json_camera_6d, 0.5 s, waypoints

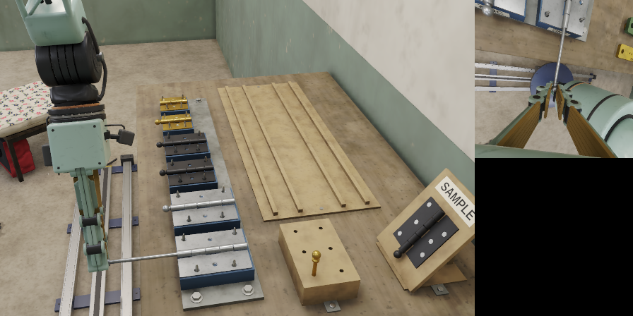R -244 171 836, 8 98 18, 18 16 -97, 13. Base. Camera 659, 1 -83 -56
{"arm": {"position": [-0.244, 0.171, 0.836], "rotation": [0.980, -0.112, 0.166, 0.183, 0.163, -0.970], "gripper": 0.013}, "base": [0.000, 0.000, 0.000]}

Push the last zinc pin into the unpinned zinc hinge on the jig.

{"arm": {"position": [-0.187, 0.166, 0.844], "rotation": [0.978, -0.124, 0.168, 0.187, 0.164, -0.968], "gripper": 0.000}, "base": [0.000, 0.000, 0.000]}
